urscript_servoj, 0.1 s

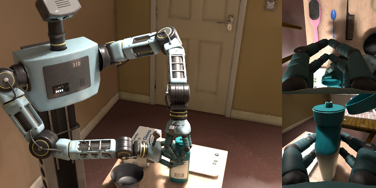R joints 28 -9 -53 68 35 -15 72, 523 248 1010, 53 82 -21, 84 -54 0, 40, tips 19 -27 131, 19 30 131, -19 28 131, -19 -28 131. L joints -63 145 50 87 -66 49 -110, 592 168 1086, 27 -22 -94, -85 -52 -12, 0, tips 19 5 131, 19 -8 130, -19 -7 130, -19 7 130. Torso joints 810. Camera 1217 -472 1795, -70 54 -46, 61 79 -1
servoj([0.4946, -0.1532, -0.9330, 1.1938, 0.6125, -0.2637, 1.2539]) # right
rq_move(164) # right
set_thumb([0.019, -0.027, 0.131]) # right
set_index([0.019, 0.030, 0.131]) # right
set_middle([-0.019, 0.028, 0.131]) # right
set_ring([-0.019, -0.028, 0.131]) # right
servoj([-1.0996, 2.5248, 0.8740, 1.5169, -1.1509, 0.8582, -1.9209]) # left
rq_move(255) # left
set_thumb([0.019, 0.005, 0.131]) # left
set_index([0.019, -0.008, 0.130]) # left
set_middle([-0.019, -0.007, 0.130]) # left
set_ring([-0.019, 0.007, 0.130]) # left
set_torso([0.810])

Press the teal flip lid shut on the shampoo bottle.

servoj([0.4916, -0.1535, -0.9320, 1.1963, 0.6095, -0.2644, 1.2537]) # right
rq_move(198) # right
set_thumb([0.019, -0.015, 0.127]) # right
set_index([0.019, 0.009, 0.125]) # right
set_middle([-0.019, 0.009, 0.125]) # right
set_ring([-0.019, -0.008, 0.125]) # right
set_thumb([0.019, 0.002, 0.130]) # left
set_index([0.019, -0.004, 0.129]) # left
set_middle([-0.019, -0.003, 0.130]) # left
set_ring([-0.019, 0.003, 0.129]) # left
